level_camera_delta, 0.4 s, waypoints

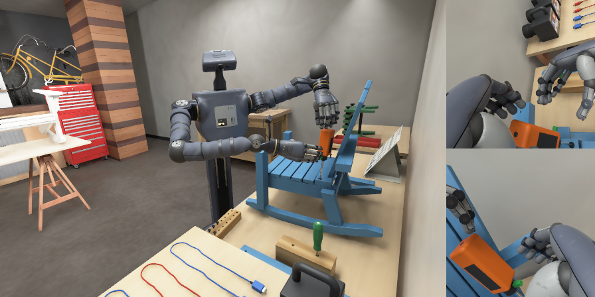R 328 284 829, 82 28 50, 53 -2 -85, 65, tips 15 7 124, 21 87 125, 4 87 125, -12 88 122, -28 89 109. L 377 196 862, 2 100 -1, 11 1 99, 53, tips 15 -13 125, 21 -81 125, 4 -81 126, -12 -81 122, -27 -84 109. Base. Camera 664, -2 30 95, 100 7 0

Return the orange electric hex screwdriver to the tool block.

R500500500500500500501t500500500i500500500m500501499r500500500l500500500 L509499494502465504499t500499500i500500500m500501500r500500500l500500500 B500500500
